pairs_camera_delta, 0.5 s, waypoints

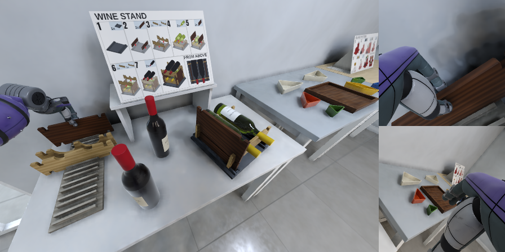R 441 -61 237, 22 46 86, 52 -80 29, 96, tips 15 -12 123, 21 106 124, 4 106 125, -13 107 122. L -532 -17 589, -1 73 69, 43 62 -66, 7, tips 15 -34 125, 20 -56 126, 4 -56 125, -13 -56 122. Base. Head 0 43. Camera 512, 0 -73 -68

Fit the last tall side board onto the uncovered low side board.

R: position x=+0 y=+0 z=+0 | L: position x=+24 y=-36 z=-84 rotation rx=+0.5 ry=+5.6 rz=+3.9 grip=-7 thumb thumb_x=+2 thumb_y=-20 thumb_z=-7 index index_x=+0 index_y=+13 index_z=-5 middle middle_x=+0 middle_y=+4 middle_z=-2 ring ring_x=+0 ring_y=+3 ring_z=-1 | base forward=+0 left=+0 turn_left=+0.0
